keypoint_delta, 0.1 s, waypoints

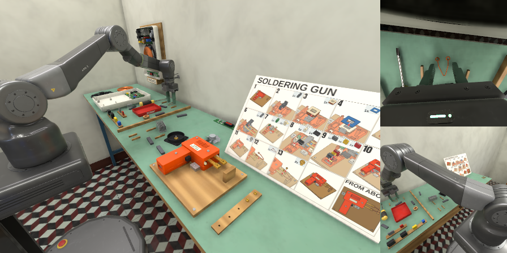R -146 382 1103, 0 100 0, 75 0 -66, 42. Base. Camera 402, -3 47 88, 100 5 0

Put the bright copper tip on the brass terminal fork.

R500510500501500501499500499 B500500500
